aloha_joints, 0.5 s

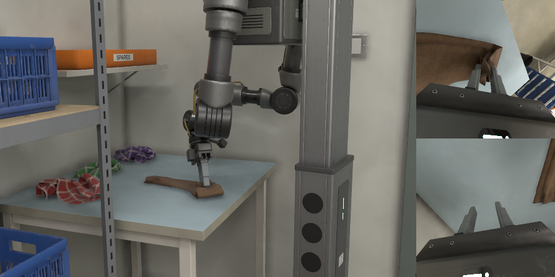R joints 2 -1 -13 100 -38 -93 41, 424 -128 881, 17 3 -98, -16 99 0, 42. L joints 1 11 -58 94 32 -114 71, 224 142 818, -32 30 -90, -66 61 44, 22. Torso joints 945. Base. Camera -557 1397 1236, 51 -84 -18, -85 -52 -1
[0.021, 0.188, -1.007, 1.642, 0.559, -1.997, 1.242, 0.20, 0.033, -0.026, -0.221, 1.747, -0.665, -1.620, 0.724, 0.39, 0.945, 0.000, 0.000, 0.000]

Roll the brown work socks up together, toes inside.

[0.029, 0.182, -1.009, 1.666, 0.561, -1.981, 1.248, 0.20, 0.033, -0.026, -0.220, 1.747, -0.665, -1.619, 0.723, 0.39, 0.945, 0.000, 0.000, 0.000]
